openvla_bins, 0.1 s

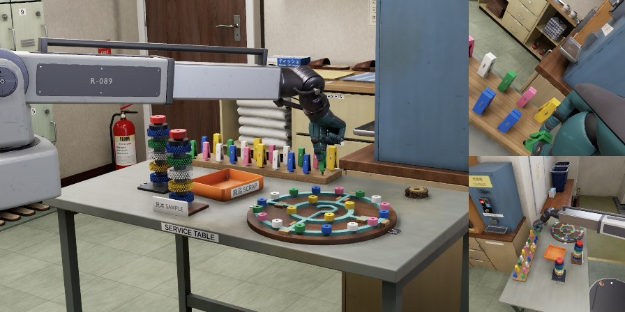R 225 -4 1928, 3 97 24, 55 -22 80, 0, tips 15 34 122, 17 57 121, 7 32 75, -8 28 68, -16 30 59. Base. Camera 542, -3 -97 -24

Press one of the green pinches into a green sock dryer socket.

125 125 112 128 128 128 0 127 128 129 127 129 129 128 128 128 128 128 127 128 128 128 128 128 128
